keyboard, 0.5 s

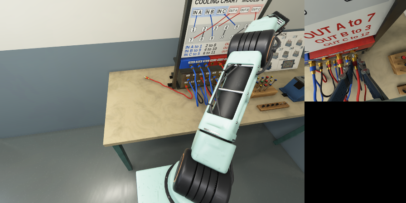R 491 462 684, -6 93 35, 99 0 16, 15. Base. Head -9 50. Camera 690, 0 77 64, 100 0 0

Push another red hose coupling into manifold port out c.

> a7 r1 w26 i2 x15
